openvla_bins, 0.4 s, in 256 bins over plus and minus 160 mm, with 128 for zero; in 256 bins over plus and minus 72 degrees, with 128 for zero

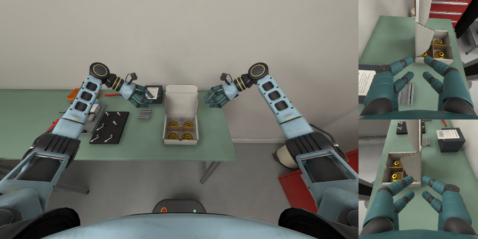R 150 -92 592, -74 40 54, 3 -78 62, 16, tips 18 -17 131, 19 16 131, -19 16 131, -19 -16 131. L -154 -93 594, 75 40 53, 3 78 -63, 20, tips 19 18 132, 19 -18 131, -19 -18 131, -19 18 131. Base. Head 0 52. Camera 1433, 0 -61 -79

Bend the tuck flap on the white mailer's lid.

90 102 94 126 127 123 19 128 129 129 128 130 128 128 129 129 128 127 128 148 89 163 132 113 110 251 128 159 128 128 96 128 128 95 128 128 160 128 128 128 128 128 128
